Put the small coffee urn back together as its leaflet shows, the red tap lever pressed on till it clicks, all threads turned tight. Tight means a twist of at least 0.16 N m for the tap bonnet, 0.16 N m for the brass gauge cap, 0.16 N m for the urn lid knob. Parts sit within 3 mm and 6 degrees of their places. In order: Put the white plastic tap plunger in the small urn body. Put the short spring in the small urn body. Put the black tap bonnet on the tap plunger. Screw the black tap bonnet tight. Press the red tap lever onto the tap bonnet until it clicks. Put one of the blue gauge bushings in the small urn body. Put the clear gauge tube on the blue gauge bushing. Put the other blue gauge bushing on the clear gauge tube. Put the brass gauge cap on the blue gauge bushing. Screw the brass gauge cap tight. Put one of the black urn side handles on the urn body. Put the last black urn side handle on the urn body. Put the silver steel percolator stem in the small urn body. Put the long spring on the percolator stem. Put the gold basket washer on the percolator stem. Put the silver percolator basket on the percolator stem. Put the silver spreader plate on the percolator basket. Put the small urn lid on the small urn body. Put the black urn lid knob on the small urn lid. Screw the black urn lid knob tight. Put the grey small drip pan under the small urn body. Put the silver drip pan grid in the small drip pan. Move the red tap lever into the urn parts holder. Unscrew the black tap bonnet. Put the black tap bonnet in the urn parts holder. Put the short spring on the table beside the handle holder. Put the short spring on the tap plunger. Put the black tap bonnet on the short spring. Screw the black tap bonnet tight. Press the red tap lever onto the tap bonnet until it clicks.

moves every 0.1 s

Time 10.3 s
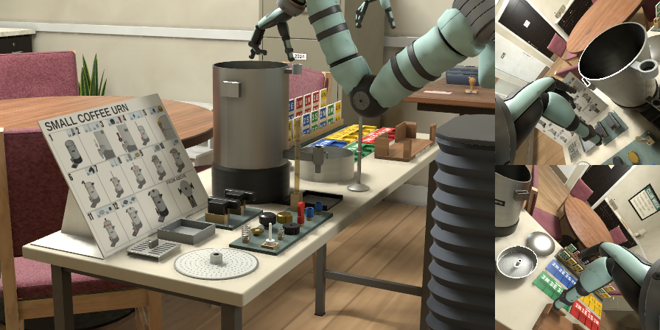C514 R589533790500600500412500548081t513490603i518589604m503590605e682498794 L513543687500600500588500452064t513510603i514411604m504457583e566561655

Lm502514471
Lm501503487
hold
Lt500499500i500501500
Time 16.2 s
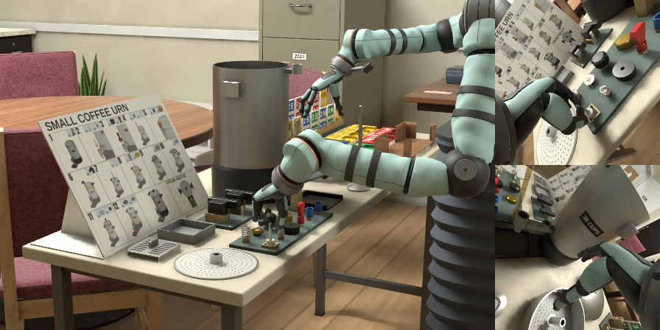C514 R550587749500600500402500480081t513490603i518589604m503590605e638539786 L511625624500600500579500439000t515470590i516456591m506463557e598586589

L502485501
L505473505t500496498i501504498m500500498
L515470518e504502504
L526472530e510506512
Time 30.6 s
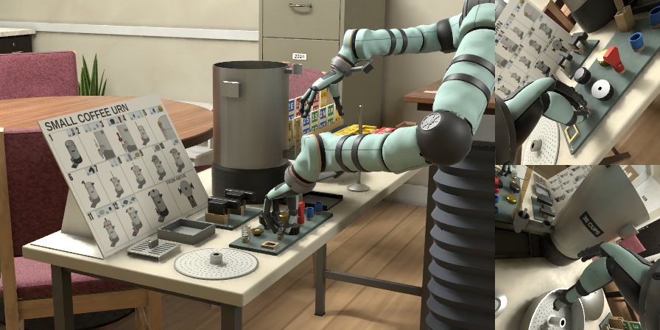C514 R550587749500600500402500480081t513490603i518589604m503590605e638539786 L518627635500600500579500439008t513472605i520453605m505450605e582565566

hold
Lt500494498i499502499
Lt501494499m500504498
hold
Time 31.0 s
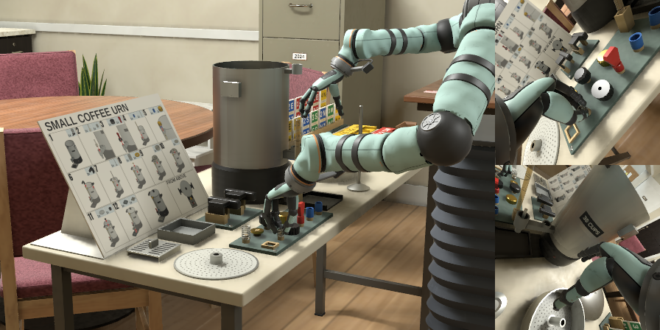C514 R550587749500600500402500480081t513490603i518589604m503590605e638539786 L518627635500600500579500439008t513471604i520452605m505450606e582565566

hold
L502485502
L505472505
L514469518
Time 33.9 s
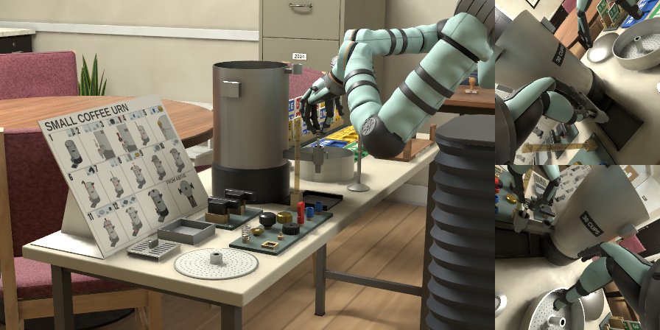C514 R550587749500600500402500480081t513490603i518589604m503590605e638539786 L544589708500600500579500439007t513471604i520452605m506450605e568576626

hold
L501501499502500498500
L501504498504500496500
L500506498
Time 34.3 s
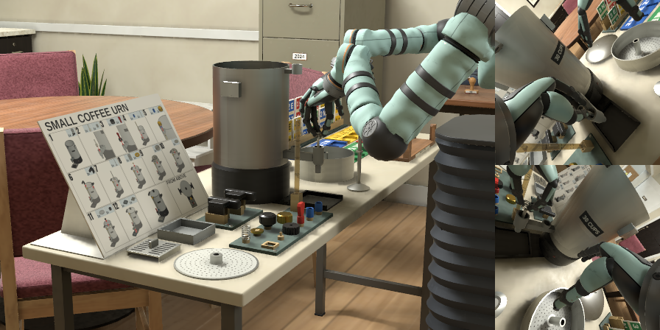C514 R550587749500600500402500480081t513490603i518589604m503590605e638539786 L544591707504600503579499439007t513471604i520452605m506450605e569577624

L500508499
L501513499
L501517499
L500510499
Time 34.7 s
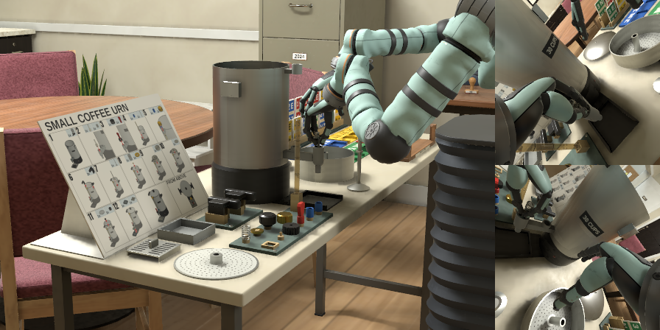C514 R550587749500600500402500480081t513490603i518589604m503590605e638539786 L544597707504600503579499439000t514465603i520455604m505453604e570578622

L500502499i500502500m500501500
Lt499498500
Lm500501500
hold
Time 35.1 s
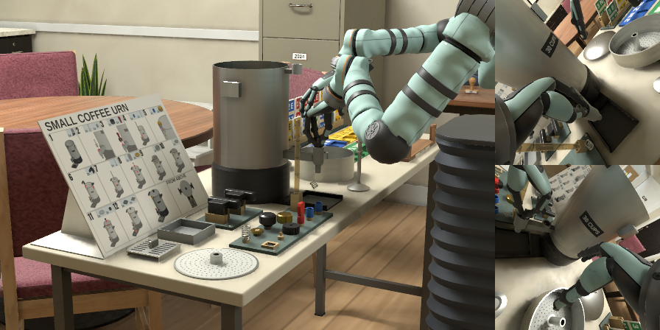C514 R550587749500600500402500480081t513490603i518589604m503590605e638539786 L544597707504600503579499439000t513465603i520455605m505453604e570578622

Lm500502499
Lt500497499i499502499
hold
Lm500502500
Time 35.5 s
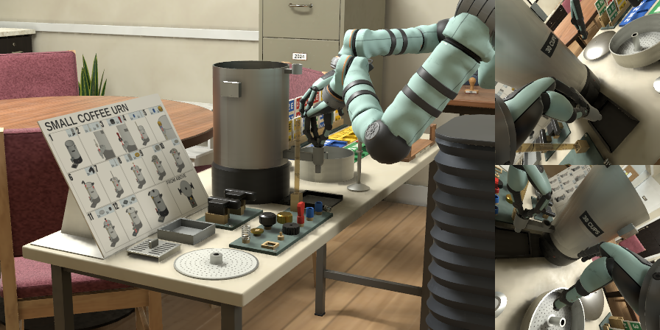C514 R550587749500600500402500480081t513490603i518589604m503590605e638539786 L544597707504600503579499439000t513465603i519456604m505454604e570578622

Li500501500
hold
hold
Lt500498500i500501500m500501500
Lt499500500i499500500m500500499
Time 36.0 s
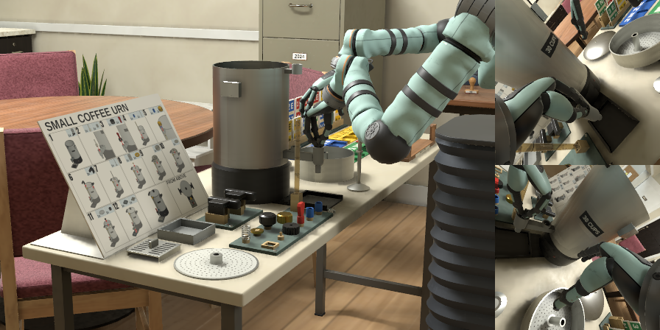C514 R550587749500600500402500480081t513490603i518589604m503590605e638539786 L544597707504600503579499439000t514466604i520456605m505454605e570578622

Lt500501500i500499500m500499500
Lt500502500i500498500m500498500
Lt500502500i500497500m500497501
Lt500503500i500496500m500496500
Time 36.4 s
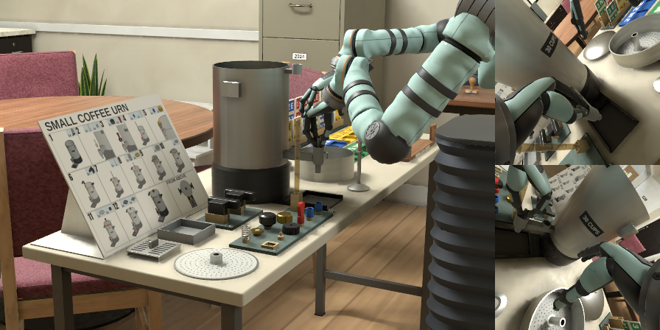C514 R550587749500600500402500480081t513490603i518589604m503590605e638539786 L544597707504600503579499439003t513468604i519454605m505451605e570578622

Lt500509500i500489500m500491500
Lt500512500i500488500m500490500
hold
Lm500496501
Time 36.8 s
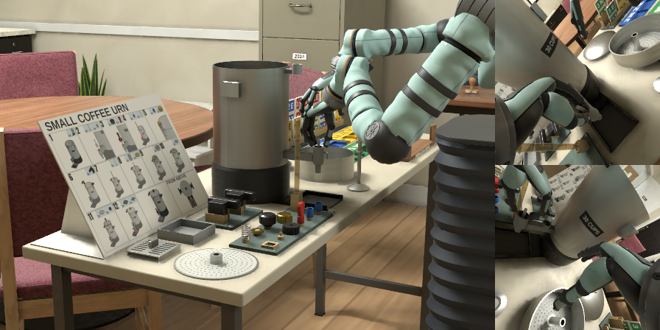C514 R550587749500600500402500480081t513490603i518589604m503590605e638539786 L544597707504600503579499439024t513479604i519442605m505441605e570578622

Lt500503501
Li501499501
L501491499
L500477498
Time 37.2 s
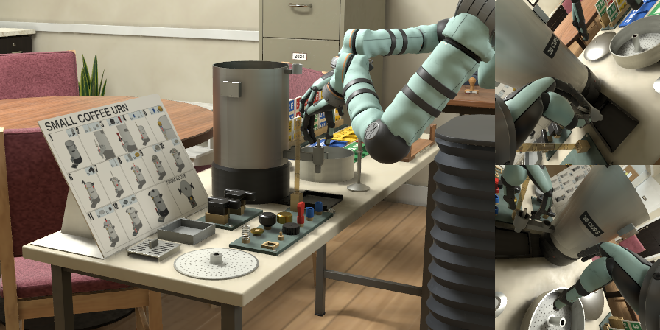C514 R550587749500600500402500480081t513490603i518589604m503590605e638539786 L544594707504600503579499439028t513481605i520441606m506441605e570578622

L493470489500502500500t500505500i500495500m500495500
L482472475500506500500t500511500i500490500m500489500
L474476464500509500500i500490500
L470479458499510501500
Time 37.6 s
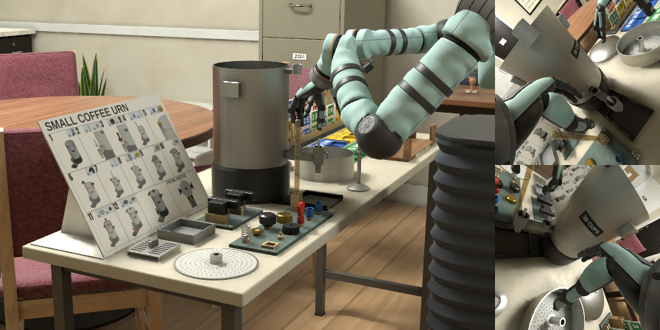C514 R550587749500600500402500480081t513490603i518589604m503590605e638539786 L535583696504600503572499431046t513490605i520431606m506431605e564574616

L471485455499511501500
L473492454499512501500m500499500
L478504454499512501500
L484517454499512501500
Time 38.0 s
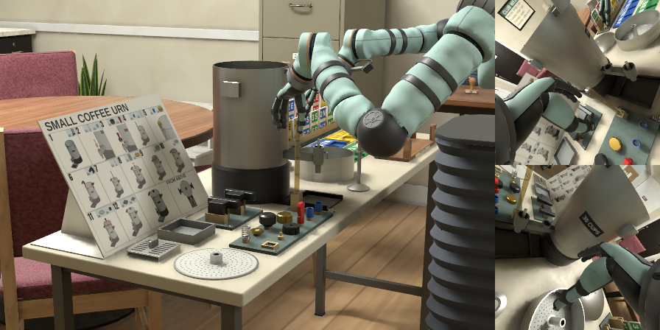C514 R550587749500600500402500480081t513490603i518589604m503590605e638539786 L523583675502600501559500419049t513492605i520430606m506430605e562569597

L490528457500512501500
L496537463500512501500e527509474
L501542467499511501500e528511481
L504545470499510501500e526510484
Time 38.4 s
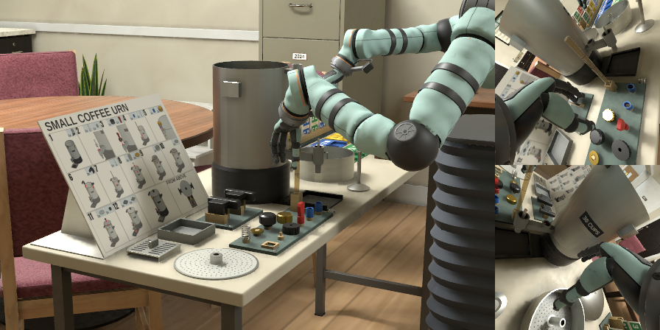C514 R550587749500600500402500480081t513490603i518589604m503590605e638539786 L522600659501600501543500410049t513492605i520430606m506430605e573571583

L505546472499510501500e524509487
L505545473499510501500e522507490
L505540475499508501500e517505493
L504531480500506501500e512504496
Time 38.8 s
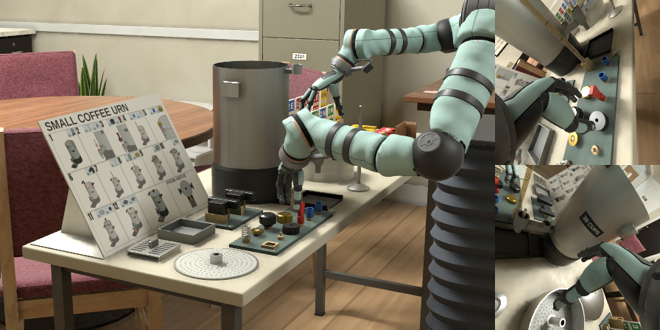C514 R550587749500600500402500480081t513490603i518589604m503590605e638539786 L523620648500600500531500405049t513492605i520430606m506430605e583575578

L503519488500504501500e507503499
hold
L501500499
hold
hold
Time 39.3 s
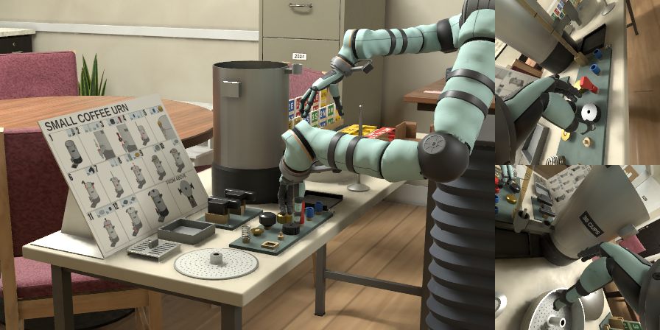C514 R550587749500600500402500480081t513490603i518589604m503590605e638539786 L524623646500600500529500404049t513492605i520430606m506430605e585575577

hold
L501498500
L501498501
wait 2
L501498500
hold
L501499500
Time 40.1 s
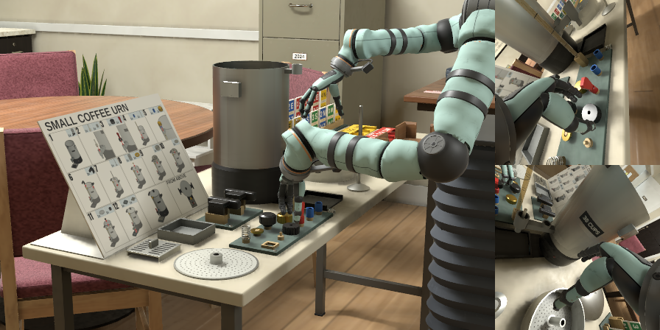C514 R550587749500600500402500480081t513490603i518589604m503590605e638539786 L524623646500600500529500404049t513492605i520430606m506430605e585575577

L501506499
L501512499
L501514499
L501512500
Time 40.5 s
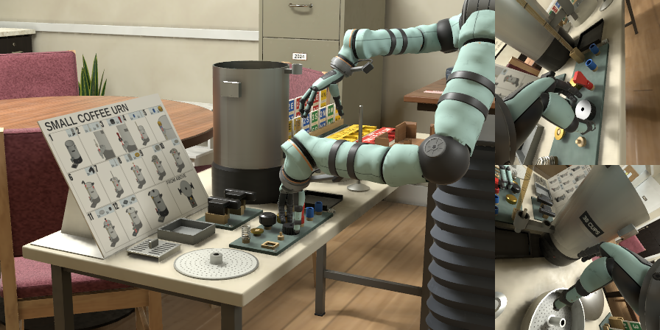C514 R550587749500600500402500480081t513490603i518589604m503590605e638539786 L524629645500600500528500404049t513492605i520430606m506430605e586577579

L501506500500501500500
L501501500
hold
Lt500498500i500502500m500503500
Lt500496500i500504500m500505500
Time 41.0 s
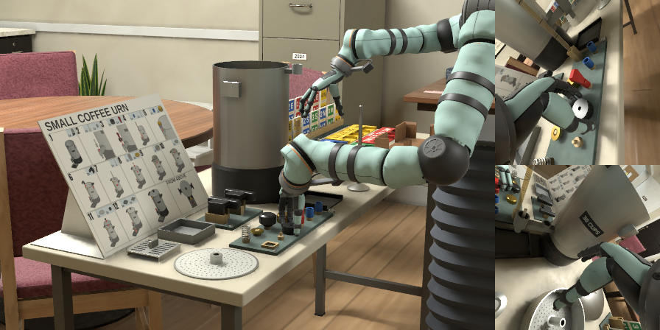C514 R550587749500600500402500480081t513490603i518589604m503590605e638539786 L524630646500600500528500404048t513491605i520431606m506431605e586577580

Lm500505500
Lt500496500i500505500m500505500
Lt500496500i500506500m500505500
Lt500496500i500506500m500505500
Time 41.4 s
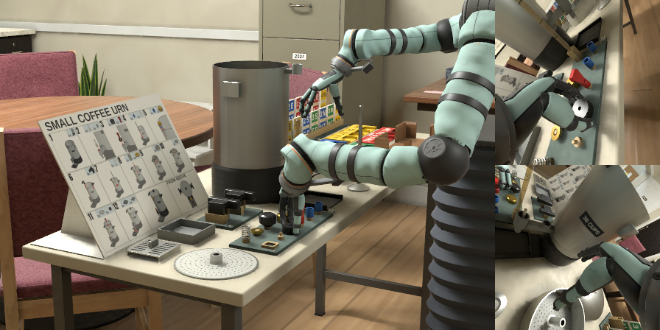C514 R550587749500600500402500480081t513490603i518589604m503590605e638539786 L524630646500600500528500404037t513486605i520437606m505437605e586577580

Lt500496500i500507500m500505500
Lt499495500i500507500m500505500
Lt499500500i500507500m500501500
Lt500494499i499504499m500503499
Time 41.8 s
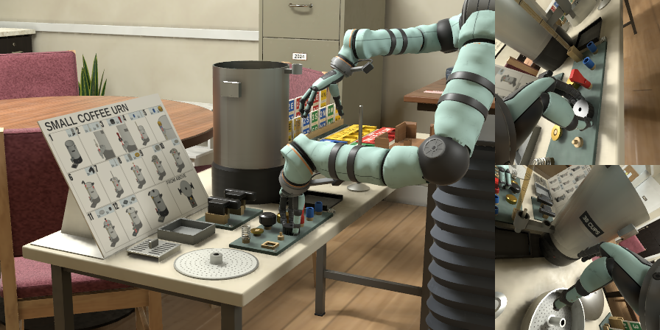C514 R550587749500600500402500480081t513490603i518589604m503590605e638539786 L524630646500600500528500404032t512486605i521443606m505440606e586577580

Lt501486497i499505498m500505498
Lt502485497
Lt502487497i499505498
Li499506498m500506498
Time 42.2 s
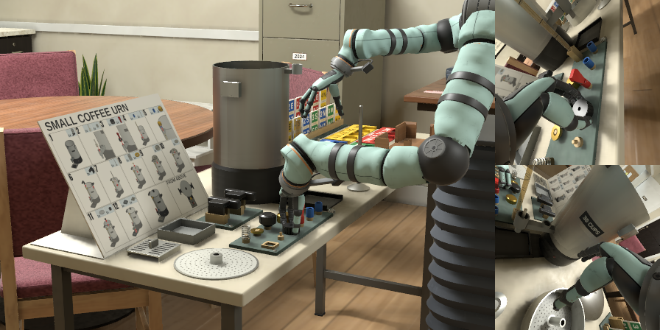C514 R550587749500600500402500480081t513490603i518589604m503590605e638539786 L524630645500600500528500404030t513483604i520441605m506440605e586577580

Lt501489498i499507498
hold
Lt501488498
L501496500t501487498
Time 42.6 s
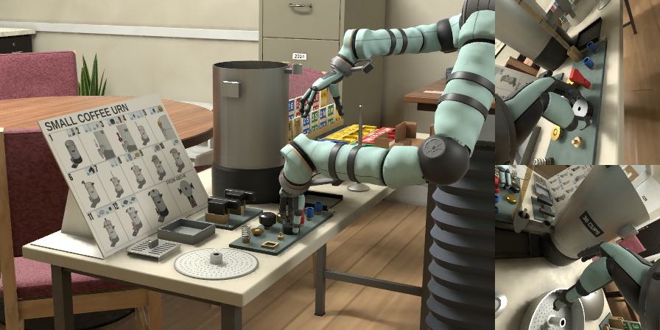C514 R550587749500600500402500480081t513490603i518589604m503590605e638539786 L524630646500600500528500404030t513484604i521442605m506440605e586577580

L502486500m499507498
L505474500500499500500i499507499
L514467504500495500500t501486497e505496490
L523463510500491500500t501485496i498508498e510499492
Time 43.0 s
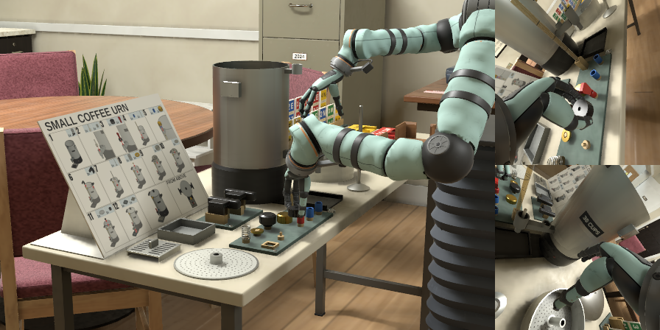C514 R549587749500600500402500480081t513490603i518589604m503590605e638539786 L528618647500600500533500406030t513483604i521442606m505441605e587575576

L524465518500487500500t501484496m500508497e508503499
L521469526500484500500i499509498e504508510
L518472529500483499500i499509498e501512518
L515474529500483499500e498513524
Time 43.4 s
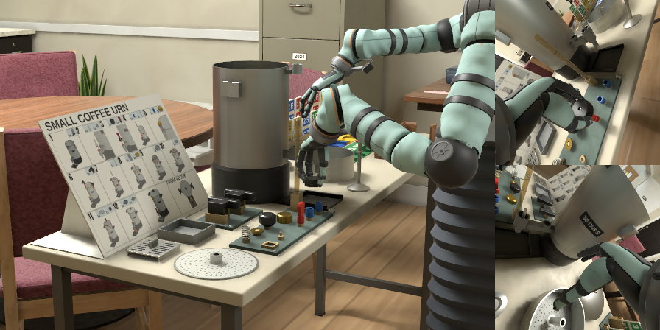C514 R550587749500600500402500480081t513490603i518589604m503590605e638539786 L536605658500600499555499416029t513483604i520442605m505441605e589578579

L513476529500483500500e497514530
L513477530501484500500e497515536
L513478531501483500500
L512478533500483500500
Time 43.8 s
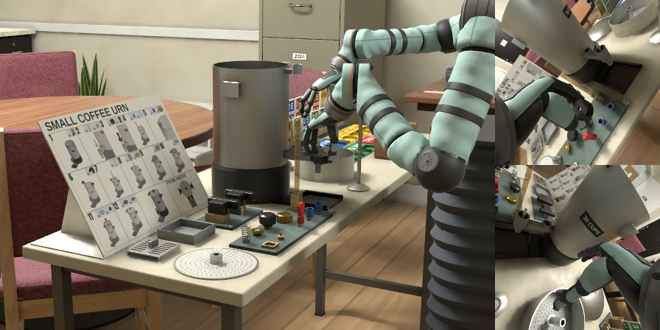C514 R550587749500600500402500480081t513490603i518589604m503590605e638540786 L542596671500600500575500433029t513483604i520442605m505441605e589585594

L510478536500483500500
L509480539500483500500
L507482543500484500500e492498555
L504485546499485500500e479489547
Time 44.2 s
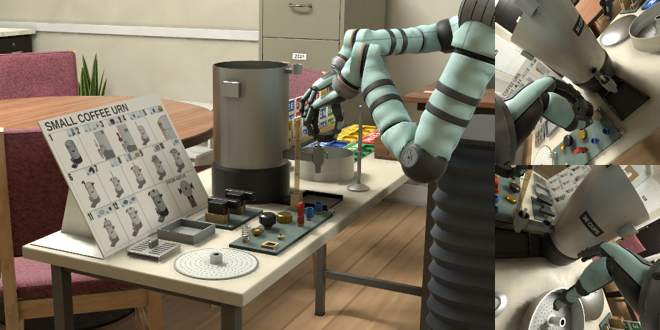C514 R550587749500600500402500480081t513490603i518589604m503590605e638539786 L545588690501600500589499454029t513483604i520442605m505441605e587587619

L500490547500487501500e472483540
L497495544501490501500e470480532
L496504530501495500500e472482515
L497512515501498500500e478487500
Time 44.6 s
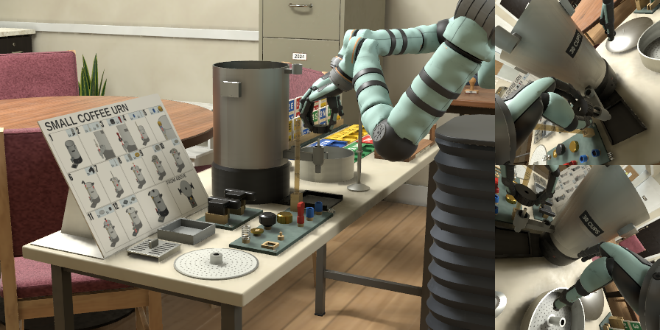C514 R550587749500600500402500480081t513490603i518589604m503590605e638539786 L544588707500600499594500466029t513483604i520442605m505441605e576580633

L498509504e487493496
L500502499e495497497
hold
hold
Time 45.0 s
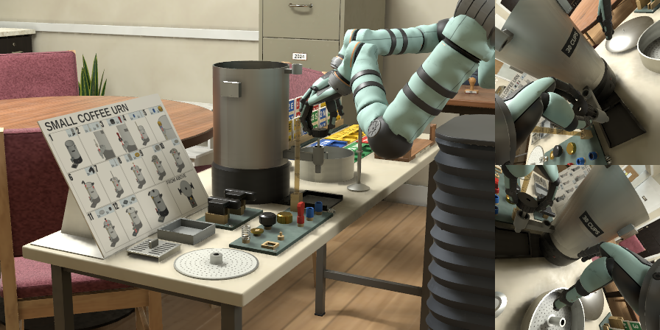C514 R550587749500600500402500480081t513490603i518589604m503590605e638539786 L543590708500600500594500466029t513483604i520442605m505441605e573578632

hold
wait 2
L500499498t500484497
hold
hold
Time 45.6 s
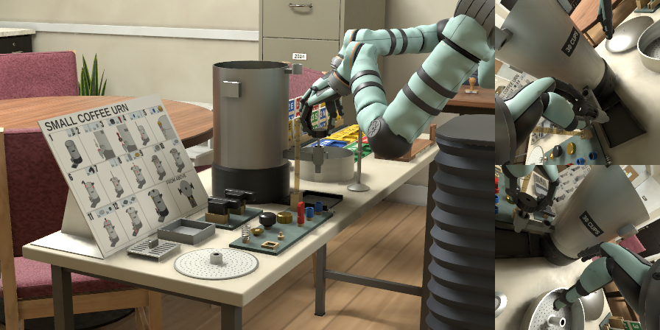C514 R550587749500600500402500480081t513490603i518589604m503590605e638539786 L543590707500600500594500466029t513483604i520442605m505441605e572578632

hold
L500505500
L500511501
L500510500
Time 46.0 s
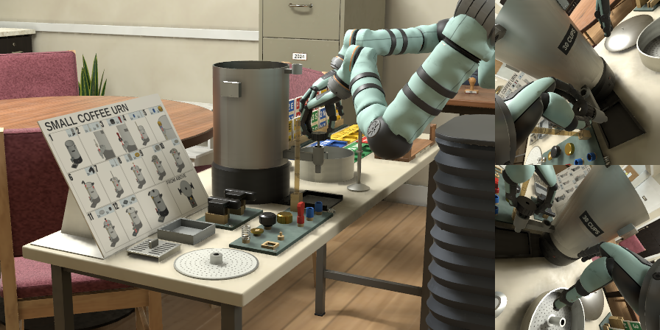C514 R550587749500600500402500480081t513490603i518589604m503590605e638539786 L543593708500600500594500466029t512483604i520442605m505441605e572578631

L500508499
L501507499
L501506499
L501505499
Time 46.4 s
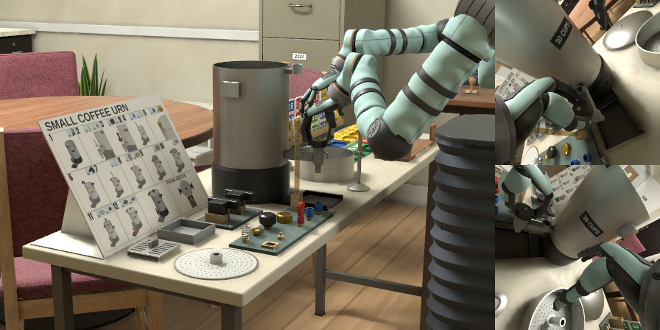C514 R550587749500600500402500480081t513490603i518589604m503590605e638539786 L543597708500600500594500466029t512483604i520442605m505441605e572578629

L501505499
hold
L501500499
hold
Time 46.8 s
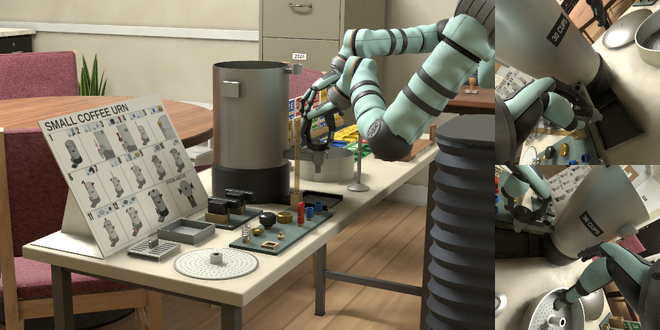C514 R550587749500600500402500480081t513490603i518589604m503590605e638539786 L543599708500600500594500466029t512483604i520442605m505441605e572578629

hold
L501499499500520499500
L501499499500541499500e462476466
L500499499500547500500
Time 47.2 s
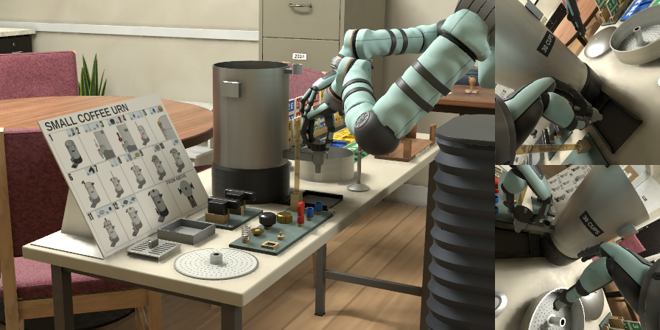C514 R550587749500600500402500480081t513490603i518589604m503590605e638539786 L543599708500600500574500433029t512483605i520443605m505441605e564574621

L500499498500548499500
L500499499500548499500t502484496m501507498
L500499499500548499500
L500499499500548499500e483478498
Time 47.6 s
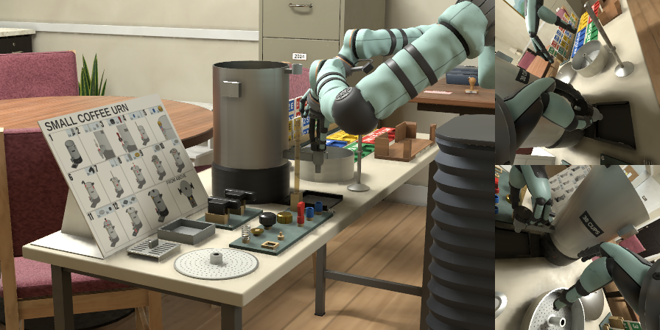C514 R550587749500600500402500480081t513490603i518589604m503590605e638539786 L543599708500600499510499401029t514484604i520442605m506441604e552561612

L499499499500548499500
L499499499501548499500
L499499499501548499500t498484497m500506499e493489527
L500499499500548500500
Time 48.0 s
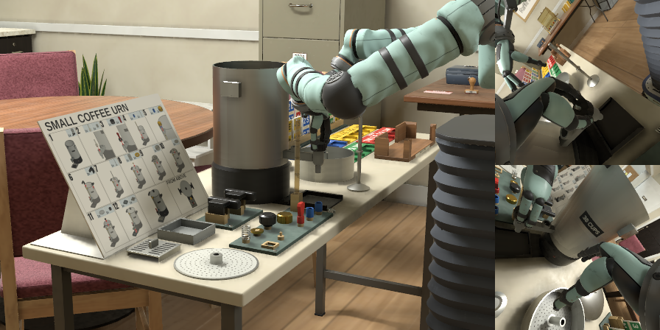C514 R550587749500600500402500480081t513490603i518589604m503590605e638539786 L543599708500600500441500419029t515483604i520442605m506441605e548555619

L500499499500545500500t498488498i499507498m500505499
L500498499500528500500t500496499i500503499m500502499
L500498498t501501500i500499500m500500499
Lt501502500m500499500
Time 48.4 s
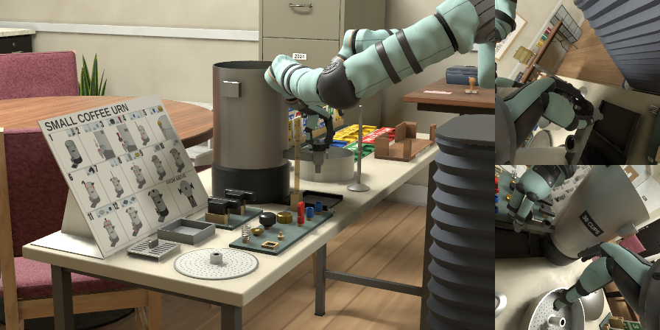C514 R550587749500600500402500480081t513490603i518589604m503590605e638539786 L543599707500600500418501443032t515484605i521440606m506439605e547552628

L501498498499495501500t500502500i499499500m500499500
L501498498499476501500t500503500i500498500m500498500
L500499498500456500500t500504500i500496500m500497500
L500499498501448500500t500502500m500497500e506512465
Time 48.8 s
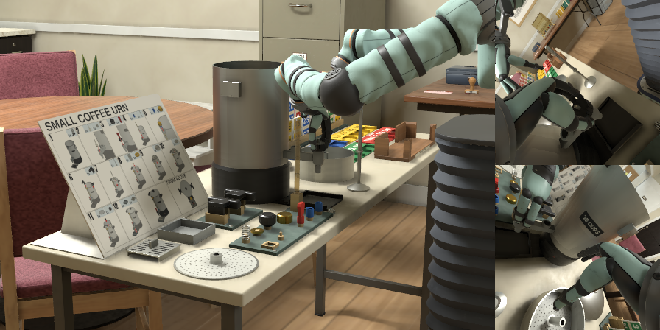C514 R550587749500600500402500480081t513490603i518589604m503590605e639539786 L543599707500600499452499413038t515488605i521437606m506436605e547554620

L501498499501446500500
L502498500501446500500e510514482
L502498500501446501500
L501498501501446501500t499500500i500498500
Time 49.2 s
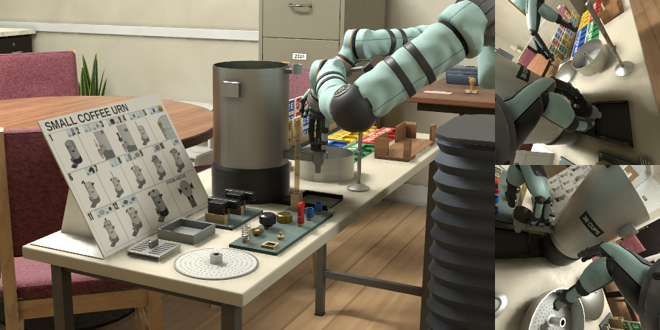C514 R550587749500600500402500480081t513490603i518589604m503590605e638539786 L543599707500600499531499405040t515488605i521436606m506435605e551560611

L501498501501446501500e523529517
L501498500501446501500t498499500
L501498500500445501500
L501498500500445501500m500499500
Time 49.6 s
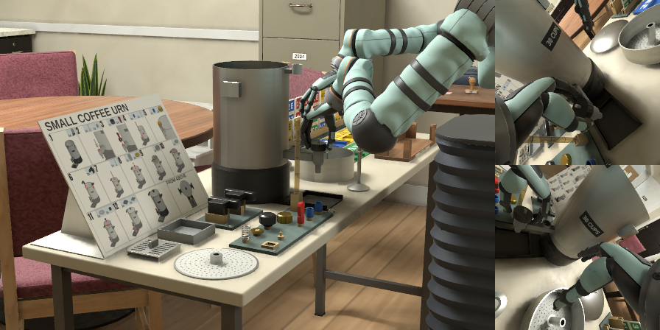C514 R550587749500600500402500480081t513490603i518589604m503590605e638539786 L543599707502600501591499459040t514487605i521434606m506435605e563573622

L501498500499446502500t499497500i499504500m500502500
L501498500499446502500t499495500i499506500m500505500
L502499500499449501500e544502554
L503500499498468501500t500501500i500506500m500505500e520495532
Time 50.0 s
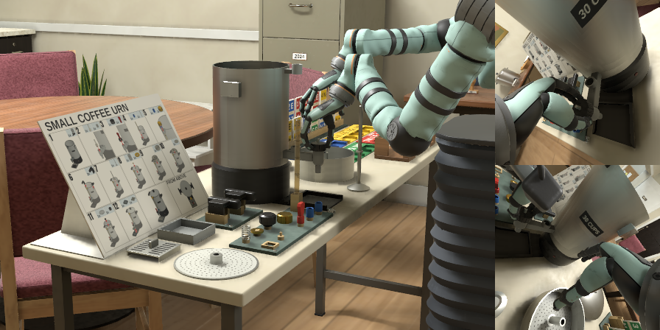C514 R550587749500600500402500480081t513490603i518589604m503590605e638539786 L543599708501600501594498533033t512484605i520438606m506438605e585580645

L501499499499492502500t501500500i500501500m499500500e498496507
L500499499500520501500t501494499i500504499m499503499e468496475
L501499499500543500500t501486497i499507498m499506498
L501499497499553500500t501483496i499509498m500508498
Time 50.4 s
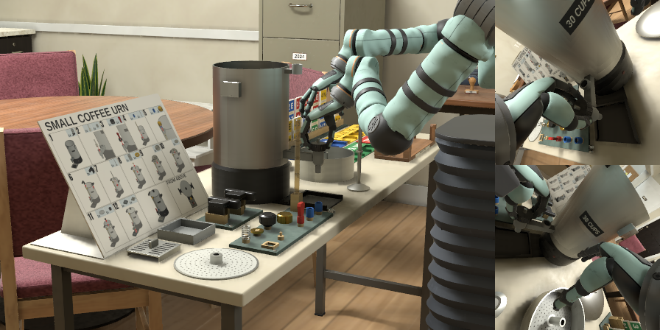C514 R550587749500600500402500480081t513490603i518589604m503590605e638539786 L543599708499600500600501494030t514482604i520440605m505439605e574577637

L501499497500555499500
L501499498500555498500t499484497i499509498m500508498e452462452
L501499498500555499500t498485497
L501499498500555499500
